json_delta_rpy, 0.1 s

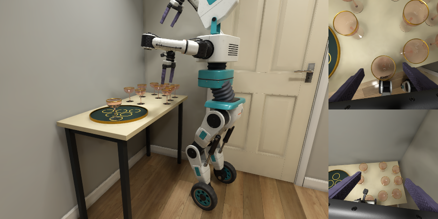R 458 59 1384, 59 7 -80, 7 -100 -4, 128. L 385 150 938, 17 3 -98, 15 -99 0, 112. Base. Camera -525 1229 1114, 63 -73 -28, -76 -66 0

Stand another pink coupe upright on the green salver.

{"left": {"position": {"x": -0.5, "y": 0.0, "z": -8.9}}}
